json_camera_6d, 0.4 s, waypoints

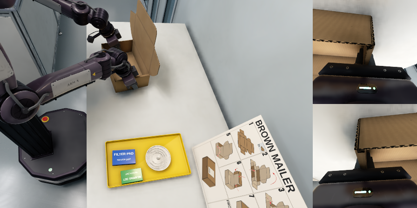R -103 -87 903, 22 40 89, -38 -81 45, 9. L -195 -284 1007, 23 39 89, -38 -81 45, 9. Base. Camera 1589, 16 -54 -83
{"right": {"position": [-0.103, -0.087, 0.903], "rotation": [-0.898, 0.438, 0.028, -0.379, -0.807, 0.453], "gripper": 0.009}, "left": {"position": [-0.195, -0.284, 1.007], "rotation": [-0.897, 0.441, 0.034, -0.380, -0.807, 0.451], "gripper": 0.009}, "base": [0.000, 0.000, 0.000]}

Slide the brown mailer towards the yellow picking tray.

{"right": {"position": [-0.106, -0.082, 0.908], "rotation": [-0.893, 0.448, 0.037, -0.384, -0.804, 0.454], "gripper": 0.007}, "left": {"position": [-0.198, -0.270, 1.024], "rotation": [-0.896, 0.443, 0.033, -0.382, -0.807, 0.451], "gripper": 0.006}, "base": [0.000, 0.000, 0.000]}
